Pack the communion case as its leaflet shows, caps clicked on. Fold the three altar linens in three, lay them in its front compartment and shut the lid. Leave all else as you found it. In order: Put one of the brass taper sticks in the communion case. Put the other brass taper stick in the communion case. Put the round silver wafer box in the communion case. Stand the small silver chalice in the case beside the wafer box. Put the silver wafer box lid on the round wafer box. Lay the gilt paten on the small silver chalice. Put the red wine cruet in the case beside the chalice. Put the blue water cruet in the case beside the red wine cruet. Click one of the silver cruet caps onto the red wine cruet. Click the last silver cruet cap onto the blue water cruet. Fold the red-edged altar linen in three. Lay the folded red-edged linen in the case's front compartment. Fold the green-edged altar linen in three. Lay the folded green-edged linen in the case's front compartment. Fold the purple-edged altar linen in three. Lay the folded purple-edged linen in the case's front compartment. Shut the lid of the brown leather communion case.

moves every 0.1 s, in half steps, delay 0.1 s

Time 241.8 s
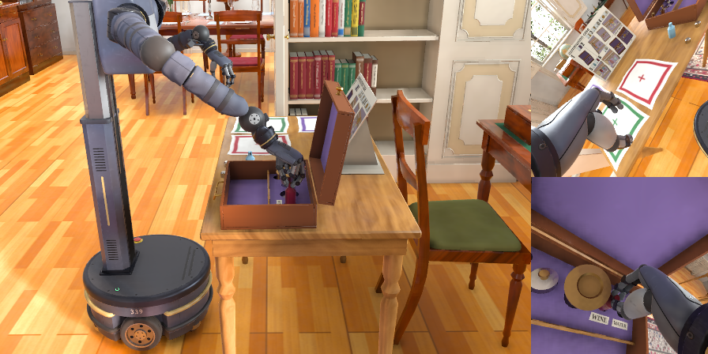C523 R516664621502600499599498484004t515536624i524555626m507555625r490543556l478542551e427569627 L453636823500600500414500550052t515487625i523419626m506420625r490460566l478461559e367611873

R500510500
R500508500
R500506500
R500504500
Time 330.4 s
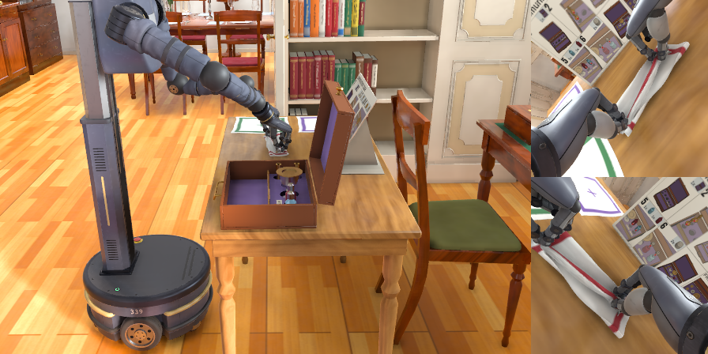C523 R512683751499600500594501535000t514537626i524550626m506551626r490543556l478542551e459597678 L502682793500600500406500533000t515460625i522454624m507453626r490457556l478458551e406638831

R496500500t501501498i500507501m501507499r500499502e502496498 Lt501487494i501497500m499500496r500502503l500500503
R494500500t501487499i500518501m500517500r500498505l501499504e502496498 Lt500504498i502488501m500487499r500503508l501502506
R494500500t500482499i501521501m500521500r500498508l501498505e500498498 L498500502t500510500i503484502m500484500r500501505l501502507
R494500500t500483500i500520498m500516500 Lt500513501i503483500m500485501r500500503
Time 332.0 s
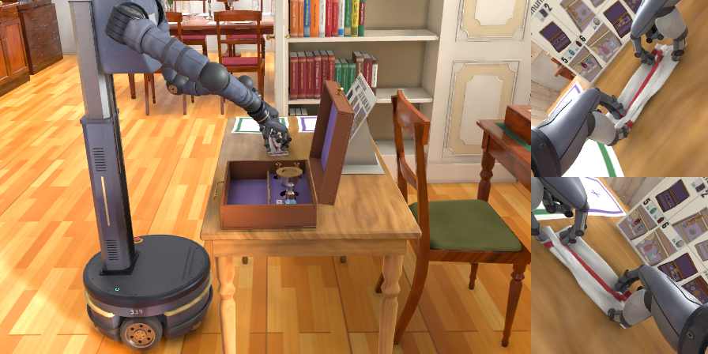C523 R508683751499600500594501535041t515519625i523575625m506574625r490540566l479539560e458597676 L501682793500600500406500533020t515470624i524435626m506436625r490460566l478461560e405638832

R498498500
hold
hold
hold
Re494510498
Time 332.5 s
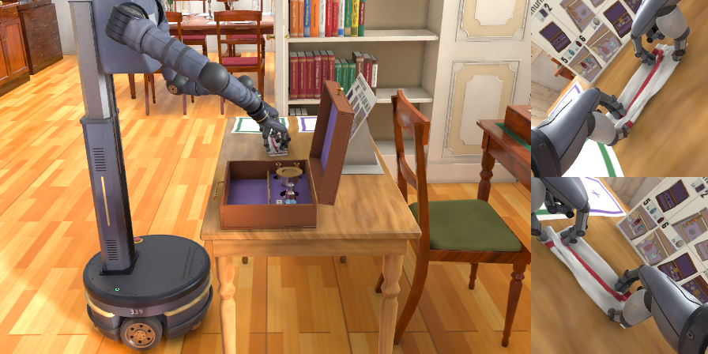C523 R508683751499600500594501535041t515519625i523575625m506574625r490540566l479539560e458597676 L501682793500600500406500533020t515470624i524435626m506436625r490460566l478461560e405638832

R500500502e480532492
Re468548490
R498502498e464550492
Re462550496
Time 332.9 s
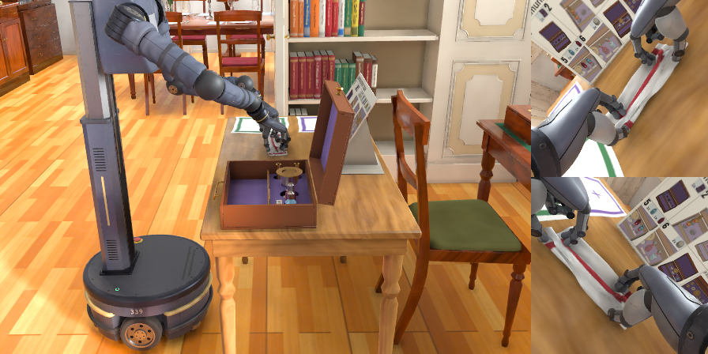C523 R507683752499600500594501535041t515519625i523575625m506574625r490540566l479539560e453605675 L501682793500600500406500533020t515470624i524435626m506436625r490460566l478461560e405638832

Re460550501
Re460550505
Re458548511
Re458546515
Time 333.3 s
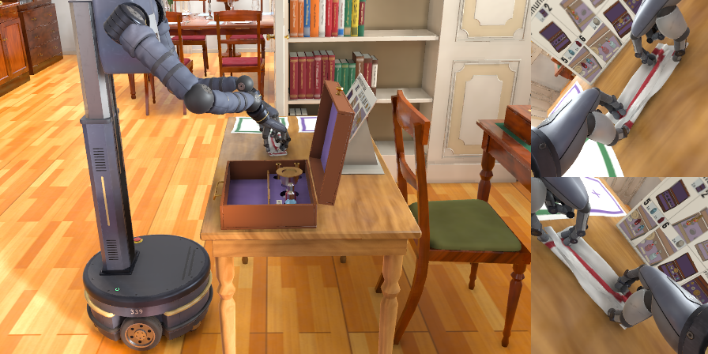C523 R507683752499600500593501535041t515519625i523575625m506574625r490540566l479539560e444616676 L501682793500600500406500533020t515470624i524435626m506436625r490460566l478461560e405638832

Re458544519
Re456544523
Rt500498500i500502500m500503500e456540527 Lt500503500i500498500m500498500
R500496500 L500494500t500511500i500490500m500489500
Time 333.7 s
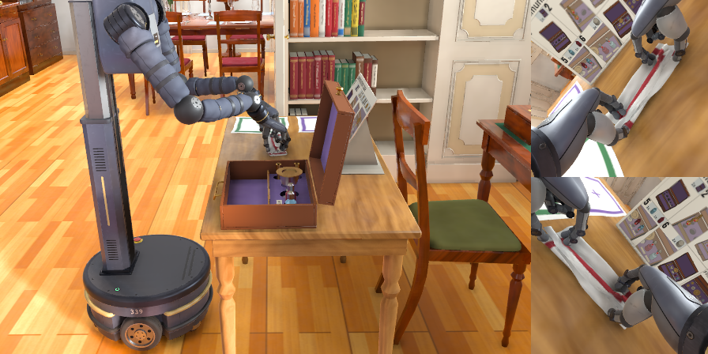C523 R507683752499600500593501535041t515518625i523575625m506575625r490540566l479539560e435625680 L501682793500600500406500533021t515471624i524435626m506435625r490460566l478461560e405638832

R500488498m500502500e490508502 L500490498t500512500i500488500m500488500
R500476496 L504480498500502500500
R500470496500498500500 L506474498500504500500
R502474496500490500500 L504478500500510500500
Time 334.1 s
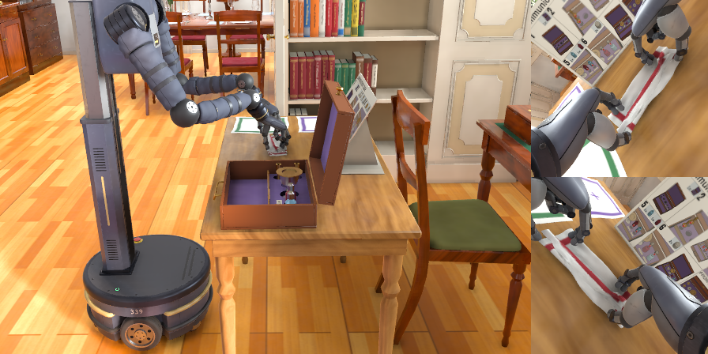C523 R508678751499600500593501536045t515517625i523577625m506577625r490540566l479539560e434626680 L502678793500600500406500534044t515482624i524423626m506423625r490460566l478461560e406638832

R502486496500480500500 L504488498500518500500
R504494496500472500500 L504494498500524500500
R504496496502470500500 L504498496500528500500
R504498496502468500500 L504498498498528500500
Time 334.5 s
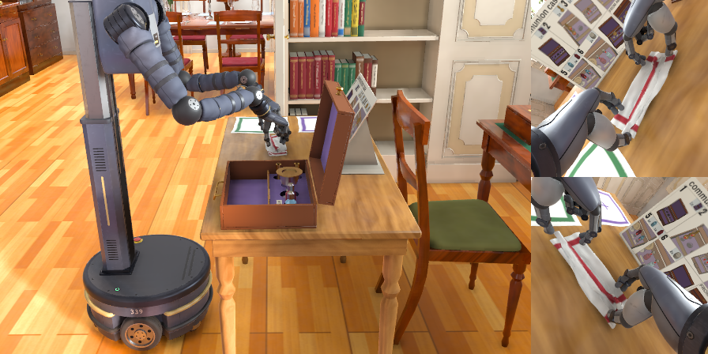C523 R508676750499600500585501553045t515517625i523577625m506577625r490540566l479539560e437623675 L503676792500600501413500550045t515483624i524423626m506423625r490460566l478461560e410635837

R504498496500468500500 L504498498498528500500
R502498496500468500500 L504498498500530500500
R502496496502468500500 L504498498500530500500
R502498496500468500500 L504496496500528500500
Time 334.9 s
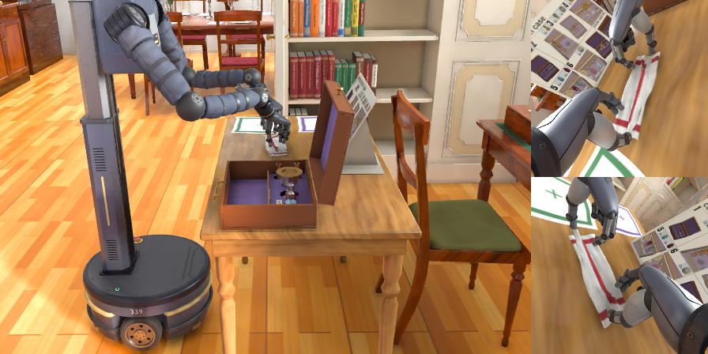C523 R509676749500600500569500572045t515517625i523577625m506577625r490540566l479539560e440618672 L504676792500600500427500568045t515483624i524423626m506423625r490460566l478461560e415632841

R504498496500468500500 L502498496500528500500
R502500496502468500500 L504500498500528500500
R502500498502468500500 L504500498500530500500
R504502498500468500500 L502502498498530502500
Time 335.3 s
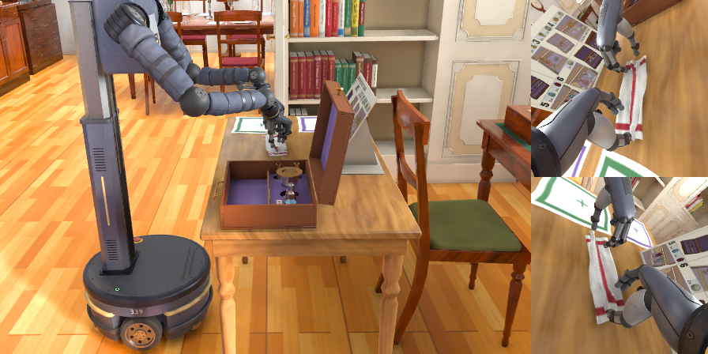C523 R509676749500600500550500587045t515517625i523577625m506577625r490540566l479539560e444614671 L504676791501600501443500582045t515483624i524423626m506423625r490460566l478461560e420629843

R502504500500468500500 L502504498498528502500
R502506500500468500500 L502506496500528500500
R500506498500468500500 L502506496500528500500
R502504498500468500500 L502504496500528500500
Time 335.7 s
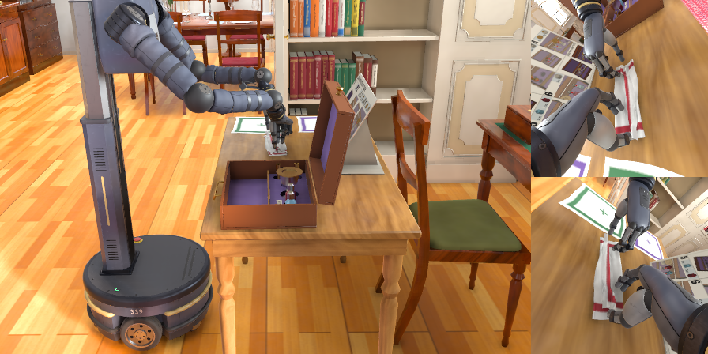C523 R510677748500600500527500596045t515517625i523577625m506577625r490540566l479539560e447612675 L505677790500600500463500593045t515483624i524423626m506423625r490460566l478461560e426626843

R502506498500468500500 L502506496500528500500
R502506500500468500500 L502506496500528500500
R502504500500472500500 L502504498500526500500
R502502500500478500500 L502504498500520500500
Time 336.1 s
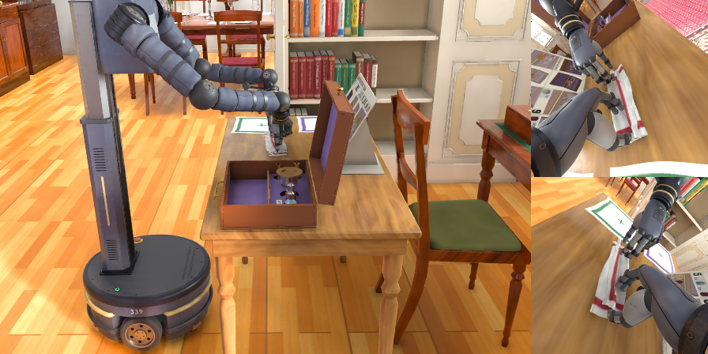C523 R510678748500600500504500600045t515517625i523577625m506577625r490540566l479539560e450611680 L505678789500600500483500599045t515483624i524423626m506423625r490460566l478461560e431624841

R500502498500482500500 L502502498500516500500
R500502498500486500500 L500502498500512500500
R500502498500492500500 L500500500500506500500
L500500500500502502500
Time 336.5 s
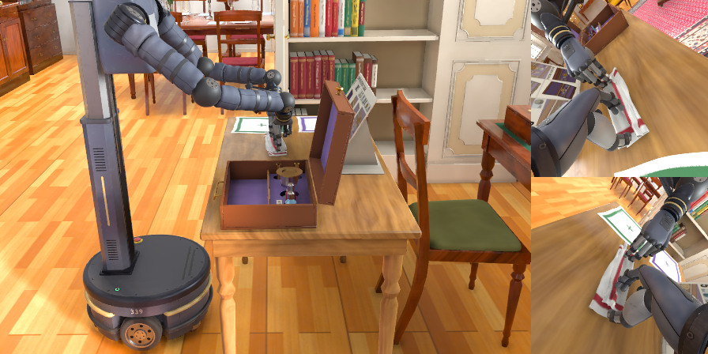C523 R511679748500600501493499600045t515517625i523577625m506577625r490540566l479539560e452610683 L506679789500600500492500600045t515483624i524423626m506423625r490460566l478461560e433623839

L500500500
hold
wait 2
R508506504 L500506496
R514512506 L500512492
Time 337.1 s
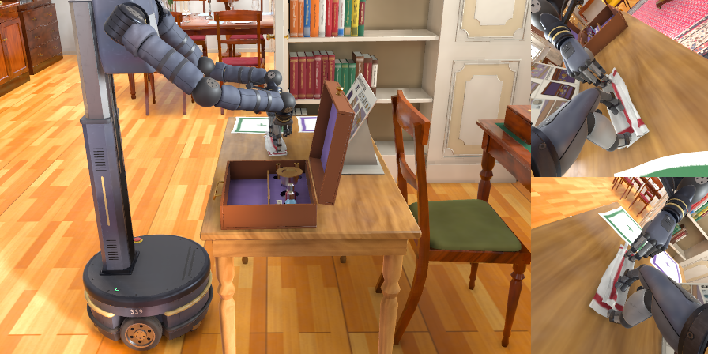C523 R511679748500600500493500600045t515517625i523577625m506577625r490540566l479539560e452610684 L506679789500600500492500600045t515483624i524423626m506423625r490460566l478461560e434623839

R510512506 L500514492
R504512502 L500514498
R500510500 L498510500
R498508498 L498506500
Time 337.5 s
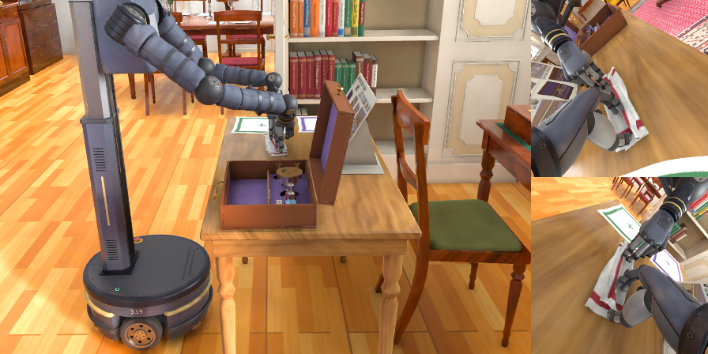C523 R513682749500600500493500600045t515517625i523577625m506577625r490540566l479539560e453610688 L506682788500600500492500600045t515483624i524423626m506423625r490460566l478461560e434623838

hold
hold
hold
hold
